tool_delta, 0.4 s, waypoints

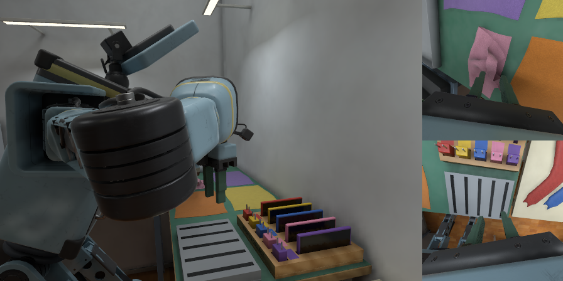R 2 195 515, 0 100 1, 54 0 -84, 37. L -101 323 1059, -10 88 47, 19 48 -86, 32. Base. Camera 1176, 0 13 99, 100 3 0

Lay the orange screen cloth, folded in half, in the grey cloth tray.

R500500500 L500478484480500500500 B500500500
